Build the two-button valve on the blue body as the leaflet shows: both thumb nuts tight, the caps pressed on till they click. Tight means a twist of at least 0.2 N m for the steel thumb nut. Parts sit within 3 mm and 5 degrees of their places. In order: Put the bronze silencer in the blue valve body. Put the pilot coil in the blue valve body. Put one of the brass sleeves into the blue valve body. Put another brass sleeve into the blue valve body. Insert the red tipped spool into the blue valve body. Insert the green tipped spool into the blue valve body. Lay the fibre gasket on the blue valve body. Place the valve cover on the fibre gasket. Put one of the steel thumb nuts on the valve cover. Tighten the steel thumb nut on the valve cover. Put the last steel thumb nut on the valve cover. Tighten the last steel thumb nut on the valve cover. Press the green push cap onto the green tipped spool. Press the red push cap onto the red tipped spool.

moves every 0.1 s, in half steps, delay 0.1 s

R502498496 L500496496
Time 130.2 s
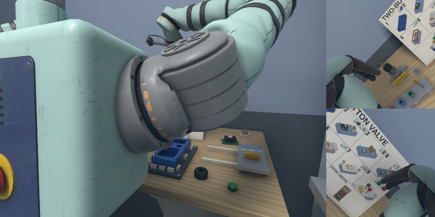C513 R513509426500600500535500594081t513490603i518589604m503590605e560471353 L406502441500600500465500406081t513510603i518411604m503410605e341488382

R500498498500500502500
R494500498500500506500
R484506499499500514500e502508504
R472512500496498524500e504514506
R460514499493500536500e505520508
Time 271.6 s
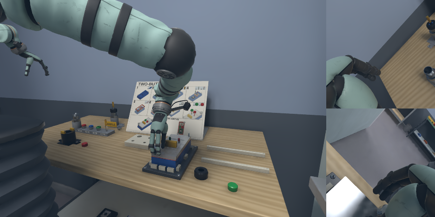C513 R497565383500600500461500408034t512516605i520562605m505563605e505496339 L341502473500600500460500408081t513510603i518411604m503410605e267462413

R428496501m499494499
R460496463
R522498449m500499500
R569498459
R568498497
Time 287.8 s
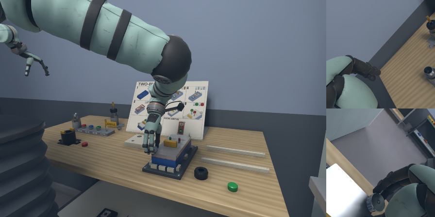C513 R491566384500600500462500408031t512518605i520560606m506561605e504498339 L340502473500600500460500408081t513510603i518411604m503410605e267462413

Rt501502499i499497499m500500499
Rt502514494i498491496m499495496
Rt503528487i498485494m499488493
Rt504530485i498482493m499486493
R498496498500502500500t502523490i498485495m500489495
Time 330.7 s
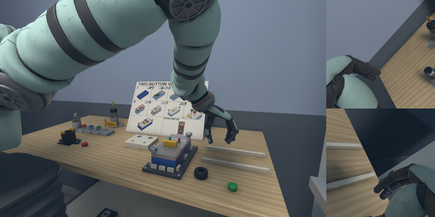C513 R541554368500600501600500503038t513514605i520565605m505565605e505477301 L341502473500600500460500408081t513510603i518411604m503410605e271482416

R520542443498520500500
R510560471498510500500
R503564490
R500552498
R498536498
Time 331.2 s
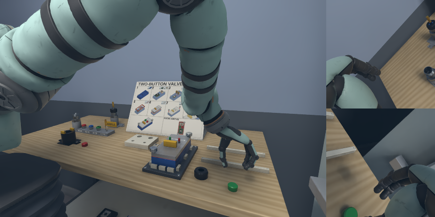C513 R547567355500600500599500487038t513514605i520565605m505565605e506478301 L341502473500600500460500408081t513510603i518411604m503410605e271482416

R496520498
hold
hold
hold
hold
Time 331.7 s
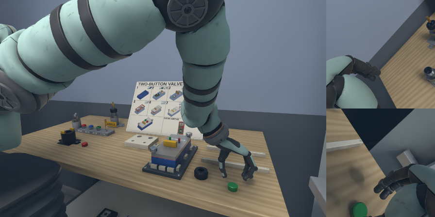C513 R546572355500600500599500487038t513514605i520565605m505565605e508481303 L341502473500600500460500408081t513510603i518411604m503410605e271482416

hold
R500512500t500498500i500501500m500501500
R500524502
R498528502t500499500
R498526500502500500500
R498522500
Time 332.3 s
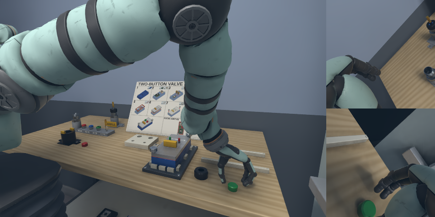C513 R546578356500600500599500487040t513513605i520566605m506566605e509484304 L341502473500600500460500408081t513510603i518411604m503410605e271482416

R498514498
R498506498
hold
hold
Rt500505500i500495500m500495500
hold
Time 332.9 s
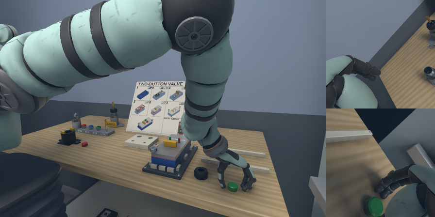C513 R546581356500600500599500487040t513513605i520566605m506566605e510487305 L341502473500600500460500408081t513510603i518411604m503410605e271482416

Rt500505500i500495500
Rt500505500i500495500m500495500
Rt500505500i500495500
Rt500505500i500495500m500495500
Rt500505500i500495500m500495500
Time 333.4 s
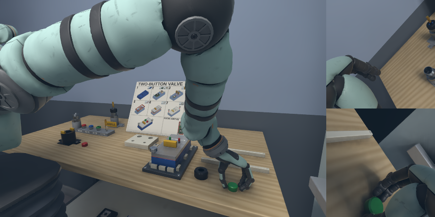C513 R546581356500600500599500487027t513519605i520558605m505558605e510487305 L340502473500600500460500408081t513510603i518411604m503410605e271482416

Rt500506500i500495500m500495500
Rt500501500i500495500m500501500
Rt500508498i500498499m500498499
Rt501518495i499494498m499493497
Rt503527490i498489496m499488495
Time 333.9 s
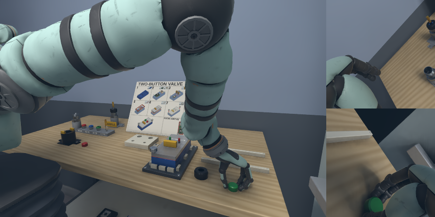C513 R546581356500600500599500487021t513521605i520553606m506555605e510487305 L340502473500600500460500408081t513510603i518411604m503410605e271482416

R498488498t503527489i498487495m499487494
R498468498500498500500i497486495m500486495
R500440498500496500500
R500414498500492500500m500486494
R491404507500486500500t503526490
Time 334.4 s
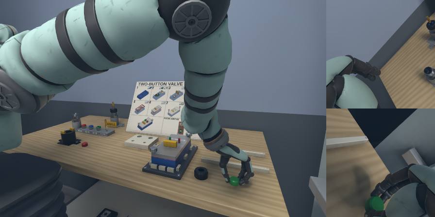C513 R547574356500600500599500488018t513524604i520554605m505555605e508482303 L341502473500600500460500408081t513510603i518411604m503410605e271482416

R479406521500482500500
R463428542500476500500
R445462562500470500500
R435486576500468500500
R432496579500468502500
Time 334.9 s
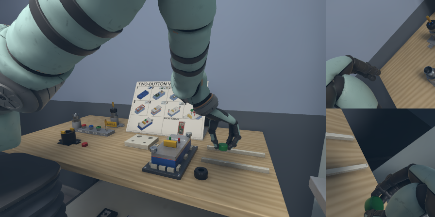C513 R538554365500600500600500508018t513524604i519554605m505554605e503473299 L340502473500600500460500408081t513510603i518411604m503410605e271482416

R432498579500468502500
R432498577502468500500
R430498577502466500500
R430498577502466500500e529550550
R435498574502470500500e524546556
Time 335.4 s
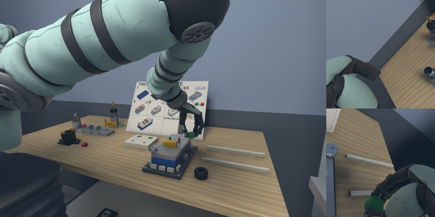C513 R520554387500600500592500539018t513524604i519554605m505554605e511485308 L341502473500600500460500408081t513510603i518411604m503410605e271482416

R441500566500472500500e518542559
R452506551500478500500
R470512532502486502500t501526490
R485520517502492502500
R492524505
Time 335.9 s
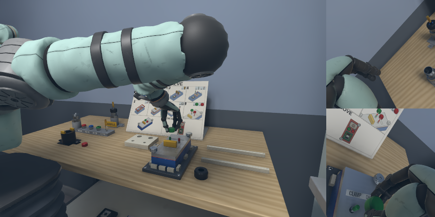C513 R506556404500600500581500559018t513524604i519554605m505554605e515495322 L341502474500600500460500408081t513510603i518411604m503410605e271482416

R496518500
hold
hold
hold
R500504498
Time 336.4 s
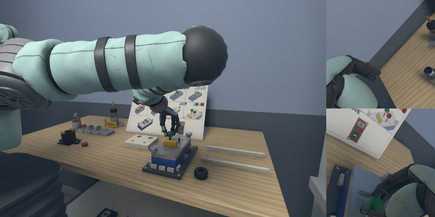C513 R505560405500600500580500560018t512524604i519553605m505554605e516498323 L341502473500600500460500408081t513510603i518411604m503410605e271482415

R500512500
R500514500
R500514498
R500514498
R498514498
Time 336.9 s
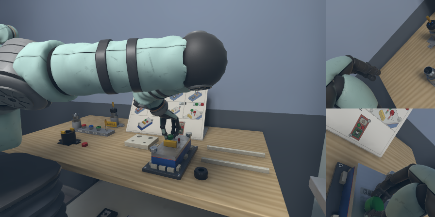C513 R505563405500600500580500560018t512524604i519553605m505554605e516500324 L341502473500600500460500408081t513510603i518411604m503410605e271482415

R498514498
R500510498
R500504496
R500498496
R500494498
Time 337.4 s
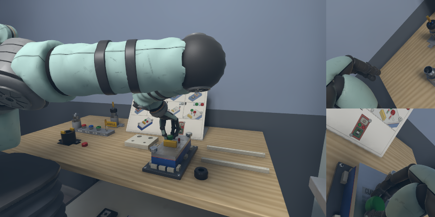C513 R504564405500600501580500560017t512524604i519553605m505554605e516501324 L340502473500600500460500408081t513510603i518411604m503410605e271482416

R500490498
R500488496
hold
R498494498
hold
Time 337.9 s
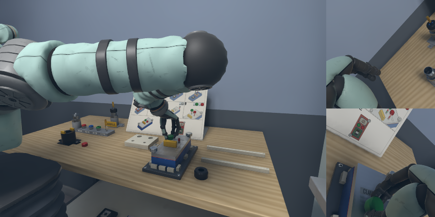C513 R505563405500600500580500560018t512524604i519553605m505554605e516500324 L341502473500600500460500408081t513510603i518411604m503410605e271482415

Rt502520493i499489496m500490495
Rt501507499i500496499m500496499
Rt500499500i500501500m500501500
Rt500499500i499502500
Rt500499500i499502500m500502500
Rt500499500i500502500m500502500
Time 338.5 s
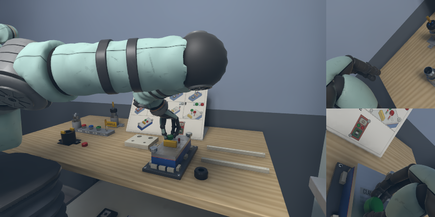C513 R505563405500600500580500560022t512521605i520555605m505556606e516500324 L341502473500600500460500408081t513510603i518411604m503410605e271482415

Rt500495500i500505500m500506500
Rt501493500i500508500m500507500
Rt501495500i500506500
hold
Ri501501500
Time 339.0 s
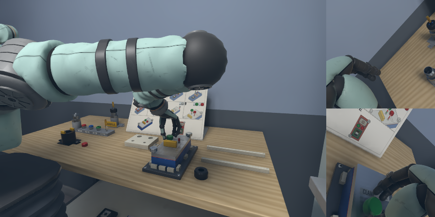C513 R505563405500600500580500560035t512515605i519563606m505563606e516500324 L341502473500600500460500408081t513510603i518411604m503410605e271482415

hold
R500494498
R500480498
R496466500
R484460503500496500500
R465462508500492500500
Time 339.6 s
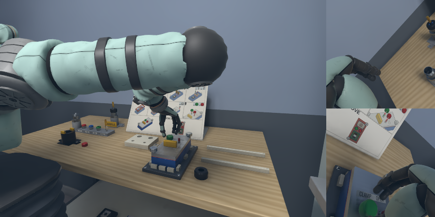C513 R504559405500600500580500560037t513515605i520563606m505564606e516498324 L341502473500600500460500408081t513510603i518411604m503410605e271482415

R437474516500484500500
R412490524500480500500
R402498529500478500500
R400498529500476500500
R398498527500476500500
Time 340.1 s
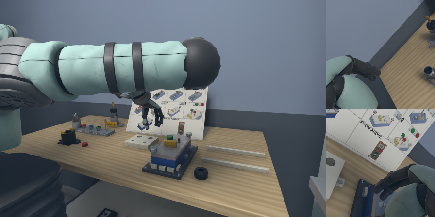C513 R486554411500600500570500572037t513515605i520563606m505564606e516502335 L340502473500600500460500408081t513510603i518411604m503410605e271482416

R398496527500476500500
R400496527500476502500
R400498525500476502500
R400498527500476500500
R400498527500476500500
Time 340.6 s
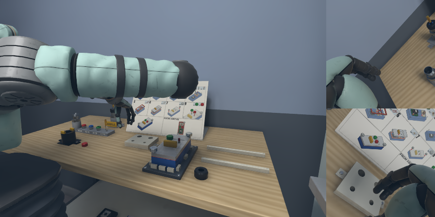C513 R458554419500600500551500586037t513515605i520563606m505564606e509509359 L340502473500600500460500408081t513510603i518411604m503410605e271482415

R400496527500476502500
R400496525502476502500
R400498525502476502500
R402498525500478502500
R404498525500478502500
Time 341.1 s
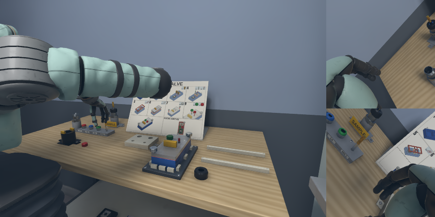C513 R429554427501600500530500595037t513515605i520563606m505564606e494512382 L340502474500600500460500408081t513510603i518411604m503410605e271482415

R410506524502478502500
R435530517502484502500e450546523
R463554509502490502500
R486562503
R500558498
